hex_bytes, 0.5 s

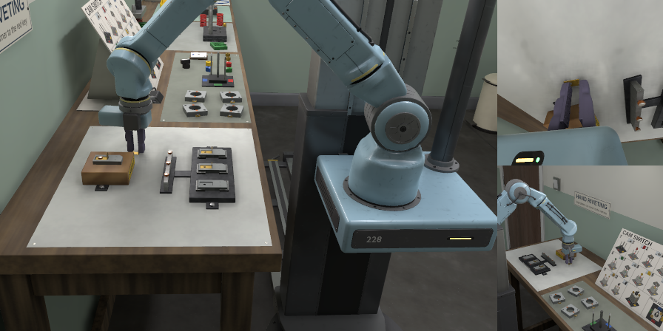R -220 492 973, 1 100 1, 100 -1 -9, 13. Camera 510, 2 48 88, 100 -5 0

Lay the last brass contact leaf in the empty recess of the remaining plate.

7FD806809800800800FFF
